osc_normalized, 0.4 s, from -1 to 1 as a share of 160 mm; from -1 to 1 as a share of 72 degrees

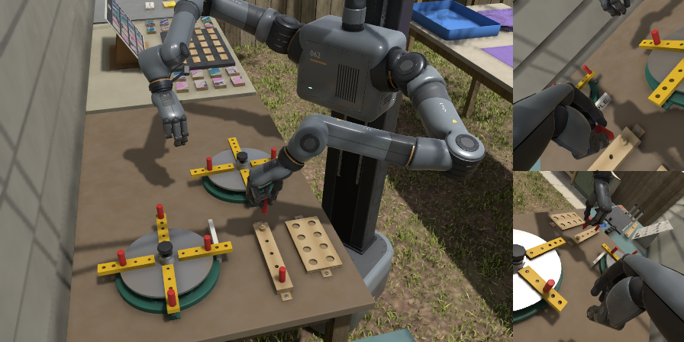R 541 -241 170, 0 0 -100, 42 91 0, 15, tips 16 31 124, 25 63 125, 6 62 125, -13 41 67. L 552 82 121, -1 1 -100, -64 76 1, 7, tips 17 -33 123, 25 -58 124, 6 -55 124, -13 -42 57. Base. Camera 1271 654 871, -62 -52 -58, -64 77 0

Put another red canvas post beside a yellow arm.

[0.000, 0.000, 0.000, 0.000, 0.000, 0.000, 0.69, 0.000, 0.000, 0.000, 0.000, 0.000, 0.000, 0.000, 0.000, 0.000, 0.000, 0.000, 0.000, -0.344, -0.447, -0.015, 0.000, 0.000, 0.000, 1.00, 0.000, 0.000, 0.000, 0.000, 0.000, 0.000, 0.000, 0.000, 0.000, 0.000, 0.000, 0.000, 0.000, 0.000, 0.000]
